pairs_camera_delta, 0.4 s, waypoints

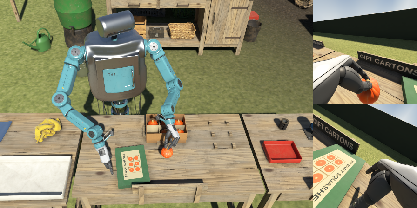R -265 357 1667, 25 66 70, 18 68 -71, 68, tips 15 -10 124, 15 103 125, 6 44 74. L 68 255 1677, -39 91 18, -80 -42 43, 0, tips 15 -35 125, 16 -55 126, 6 -44 69. Base. Camera 1468, 2 -72 -69

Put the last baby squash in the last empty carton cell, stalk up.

R: position x=-1 y=+0 z=+0 rotation rx=+0.1 ry=-0.6 rz=-0.6 grip=-1 thumb thumb_x=+0 thumb_y=+1 thumb_z=+0 index index_x=+0 index_y=+0 index_z=+0 middle middle_x=+0 middle_y=+0 middle_z=+0 | L: position x=-39 y=-92 z=+23 rotation rx=+0.1 ry=+12.8 rz=+12.5 thumb thumb_x=+1 thumb_y=-9 thumb_z=-2 index index_x=+1 index_y=+8 index_z=-2 middle middle_x=+0 middle_y=-1 middle_z=-2 | base forward=+0 left=+0 turn_left=+0.0
